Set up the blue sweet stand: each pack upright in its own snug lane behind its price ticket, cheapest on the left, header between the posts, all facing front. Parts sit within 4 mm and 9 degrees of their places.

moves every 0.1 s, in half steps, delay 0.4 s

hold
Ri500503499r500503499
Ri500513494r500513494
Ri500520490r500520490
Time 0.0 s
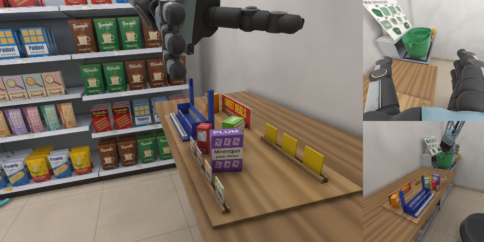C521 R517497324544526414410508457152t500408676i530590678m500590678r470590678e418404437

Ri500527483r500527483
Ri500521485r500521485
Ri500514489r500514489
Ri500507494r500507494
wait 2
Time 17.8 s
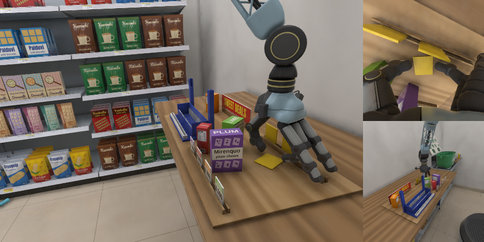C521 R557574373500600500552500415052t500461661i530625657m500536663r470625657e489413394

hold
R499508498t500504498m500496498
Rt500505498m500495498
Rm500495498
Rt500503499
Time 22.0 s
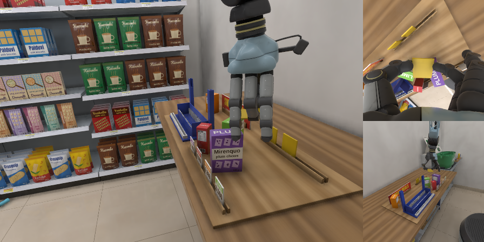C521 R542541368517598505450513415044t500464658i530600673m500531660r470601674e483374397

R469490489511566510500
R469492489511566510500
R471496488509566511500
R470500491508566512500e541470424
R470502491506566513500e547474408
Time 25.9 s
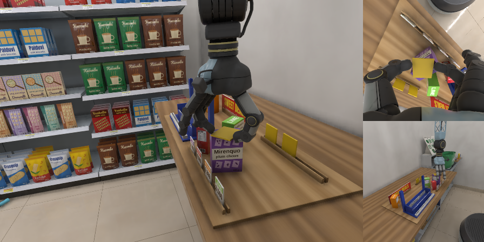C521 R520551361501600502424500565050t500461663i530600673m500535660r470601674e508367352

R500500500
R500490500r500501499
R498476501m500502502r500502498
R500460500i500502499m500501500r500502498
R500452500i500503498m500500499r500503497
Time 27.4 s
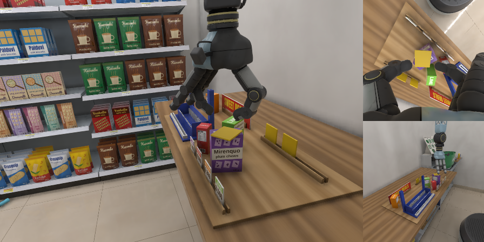C521 R520539361501600502424500565052t500461661i530623659m500537663r470619662e506356345

Rt500456509m500539509r500502498
Rt500471503
Rt500487499m500517499
Rt500493498
hold
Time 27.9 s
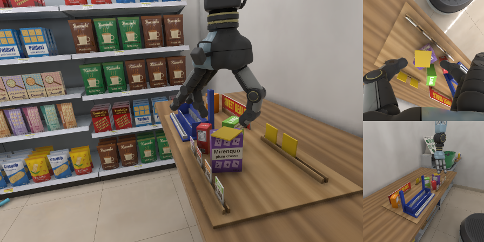C521 R520539361501600502424500565095t500441675i530622659m500560677r470623658e506356345

R499498498t500498499i500502498m500499500
R499490498499500498500t500503499m500494500
R500482500498502497500t500507500m500491500
R498480504498504497500t500509499m500490499
R497484502497506495500t500510499m500490499
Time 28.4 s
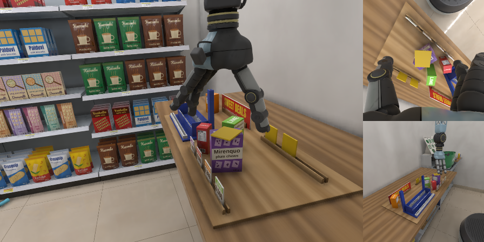C521 R520539361501600502424500565152t500409677i530622659m500590678r470625657e506356345

R496486498497506495500t500509500m500490500
R497486502497506492500t500508500m500490500
R497484502497506492500t500507500m500490500
R495484503496508491500t500507500m500489500
R494484499495510492500t500507500m500489500
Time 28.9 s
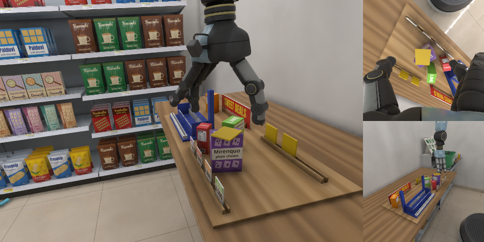C521 R520535361504600500426502567135t500419676i530621660m500577678r470625657e502352352

R494484499496510491500t500508500m500489500e449496580
R492480498499512491500t500508500m500489500e445498581
R491476497502514489500t500509500m500489500e440498581
R491472497507516486500t500509500m500488500e440500577
R490472492511520481500t500509500m500488500e441504571
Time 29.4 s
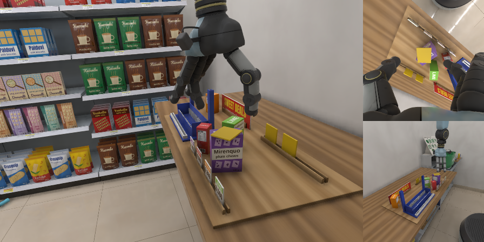C521 R519531361511599498431509572108t500430676i530621660m500561678r470625657e492349370

R490476492516520478500t500509500m500488500e446516571
R494482494520518475500t500509500m500488500e452530566
R497486495519514474500t500509500m500488500
R498490497519514474500t500510500m500489500
R498492497520512473500t500511500m500489500
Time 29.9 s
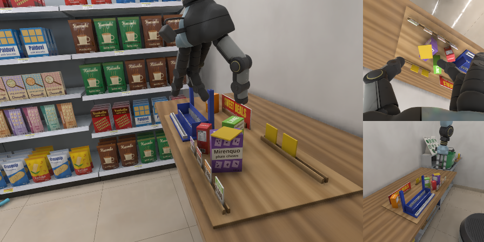C521 R517525360521598500443512581079t500441676i530621660m500543678r470625657e479348389

R500496496521508474500t500512500m500495500
R500498496523506476500t500512500m500495500
R501500497525506479500t500512500m500496500
R501500494529504482500t500512499
R503500491532500487500t500512499
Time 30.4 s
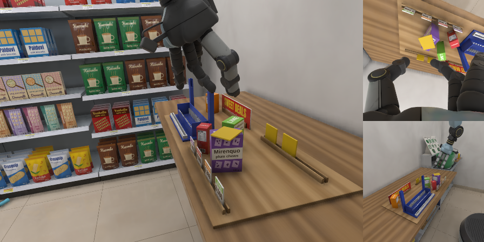C521 R517521360543589513458508590048t500454676i530621660m500526678r470625657e470357402

R504502488533498493500t500503499m500496499r500499501
R504504488536498496500t500504499i500499500m500492498r500493506
R504506488536496501500t500502500i500503497m500501500r500500501
R503506486536494508500t500504501
R505504485536492512500t500499501m500503501
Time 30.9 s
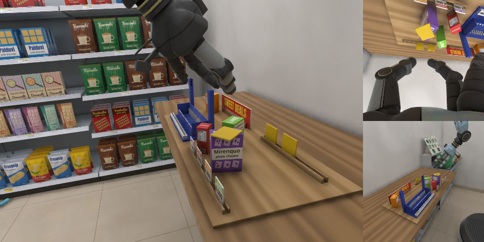C521 R518520359559576529462494592026t500471676i530621660m500520678r470625657e478370401

R504506483538492514500t500502499i500504497m500496499r500499501
R505508485540494517500t500502500m500501500r500501499
R506510484539494520500i500504496
R508510483539492520500t500502500e548546416
R505510482537492521500
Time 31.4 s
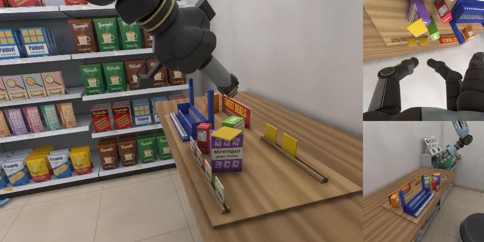C521 R519520356556565552460465585021t500475676i530620661m500519678r470624658e496380383

R504512483537492524500
R506514484537494524500
R506516484537494524500
R506518484537496524500
R507518486537496524500
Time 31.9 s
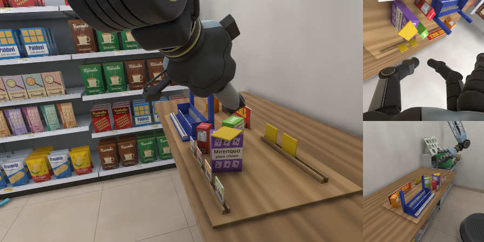C521 R520522353543551574465434566019t500477676i530624657m500520678r470624657e509390362

R506522487534498523500
R506528487534498523500
R506536487533500522500e512558400
R504546488528500518500e508556383
R505552490520500513500e501554395
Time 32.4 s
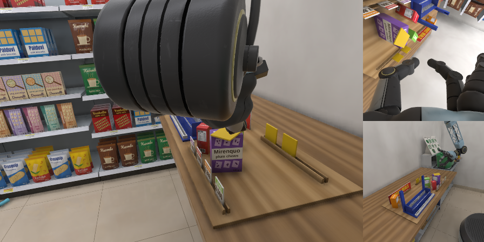C521 R521525349531531590480410539019t500478676i530625657m500520678r470625657e516403341

R501554494511500510500e496548417
R500552500e494538432
R500546500500500500500e493526438
R500538500e492522448
R500522500e496510467
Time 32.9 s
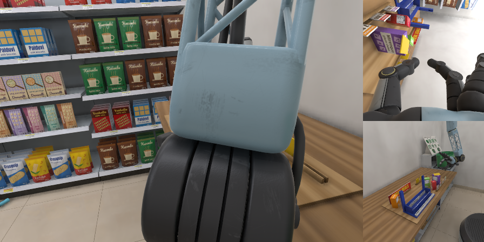C521 R523535346526511596496401513019t500478676i530625657m500520678r470625657e518419317

hold
hold
hold
R500514500
R500526500
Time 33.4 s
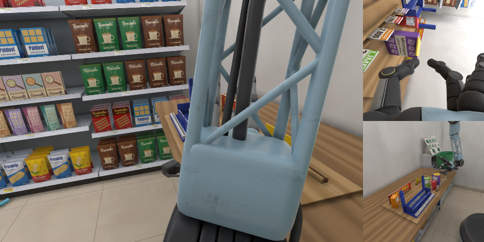C521 R523546346526510596498401511019t500478676i530625657m500520678r470625657e516427302

R500522500
hold
hold
hold
R497504518
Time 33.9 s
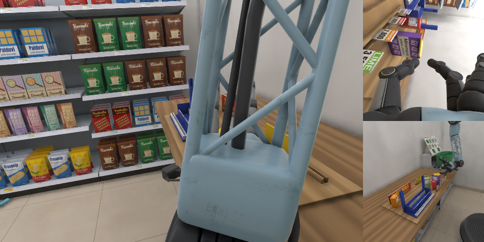C521 R522549346526510596498401511019t500478676i530625657m500520678r470625657e516429301

R498508537500502500500
R498510544
R498508534
R500504519
hold
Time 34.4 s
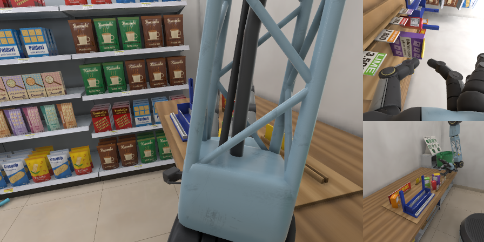C521 R522550348526510596498401511019t500478676i530625657m500520678r470625657e516430302

hold
hold
Rt500503500m500497500
Rt500505500m500496500
Rm500496500
Rt500505500m500495500
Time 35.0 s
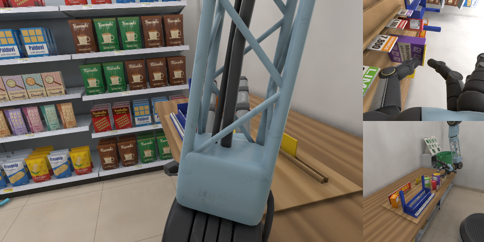C521 R522552354527510596498401511019t500478676i530625657m500520678r470625657e516431305

Rt500505500m500496500
Rt500505500m500495500
Rt500505500m500495500
Rt500505500m500495500
Rt500503499m500495498
Rt500510495i500495505m500484492r500495504
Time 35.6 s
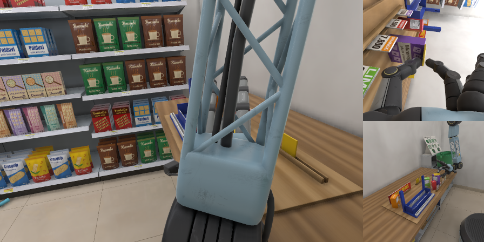C521 R522552354527510596498401511007t500484676i530625657m500514678r470625657e516431305

Rt500517491i500493506m500473485r500493506
Rt500519490i500493506m500471483r500492506
R500490500i500492506m500470484r500492506
R500472500i500492506r500492506
R503452508499502506500t500518491i500492506r500492505
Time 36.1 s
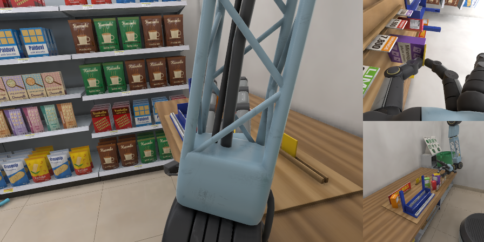C521 R522552354527510596498401511000t500488675i530623659m500510678r470622659e516431305

R509436521499504513500i500492505r500492505
R522430545498510527500i500492505r500492505
R535432573499520546500i500493504r500492504
R538442592498526556500i500493504r500492504
R535452599495532558500i500494503r500493504
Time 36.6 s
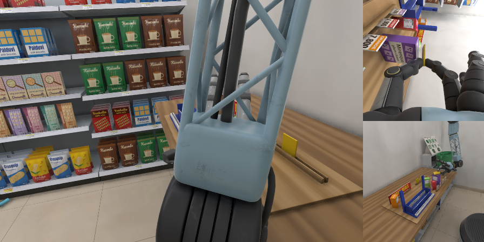C521 R523545355528511595501401512000t500489675i530611668m500510677r470610668e517426306

R529462600492536558500
R523466599491538556500i500496502m500470483r500495503
R516472599490542554500
R508476597486544552500
R499480594485546547500
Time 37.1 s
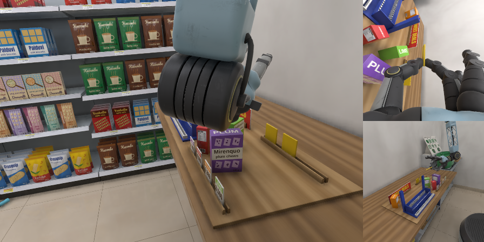C521 R532530376539528587545411509000t500489675i530600674m500510677r470599674e519399316

R493484588488544541500
R485490581488544536500
R479494575488544534500
R476494573491544530500
R472498568491544527500e448462607
